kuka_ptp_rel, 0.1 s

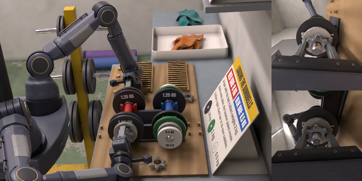R joints 68 77 61 99 4 59 -34, 429 -130 934, 0 100 0, 16 0 -99, 52. L joints 16 56 -18 98 65 95 98, 428 143 934, 0 -100 0, 19 -1 -98, 52. Torso joints 518. Base. Camera 607 -1432 1853, -8 87 -49, 100 6 -7

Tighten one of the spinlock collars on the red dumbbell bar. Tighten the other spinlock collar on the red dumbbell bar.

R: PTP_REL {A1 -1.20, A2 -1.81, A3 -2.38, A4 0.02, A5 3.31, A6 0.38, A7 7.94}
R: GRIP(44.1)
L: PTP_REL {A1 0.88, A2 -0.32, A3 1.28, A4 0.06, A5 -0.67, A6 -0.84, A7 -10.47}
L: GRIP(44.1)
